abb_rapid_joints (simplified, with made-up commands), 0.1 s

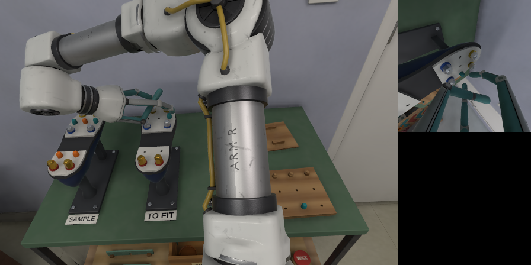R joints 152 7 -111 97 -91 108 -62, 621 -70 188, 51 -63 -59, 47 -37 80, 49, tips 0 53 154, 17 10 200, -17 9 200. Torso joints 124. Base. Camera 87 -177 590, 74 3 -67, -2 -100 -6
MoveAbsJ [151.8,6.6,-111.3,96.6,-91.0,108.2,-61.9], v10, fine, tool0;
g_MoveTo 49.2;
Set_thumb [0.0,53.3,154.1];
Set_index [17.4,10.4,199.9];
Set_middle [-17.0,9.4,199.7];
Set_torso [124.2];
Set_base [0.0,0.0,0.0];

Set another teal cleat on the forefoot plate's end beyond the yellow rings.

MoveAbsJ [152.2,7.2,-110.9,96.8,-90.7,108.3,-62.8], v30, fine, tool0;
g_MoveTo 40.2;
Set_thumb [0.0,22.3,176.1];
Set_index [16.0,9.4,199.9];
Set_middle [-15.5,8.9,199.7];
Set_base [0.0,0.1,0.0];
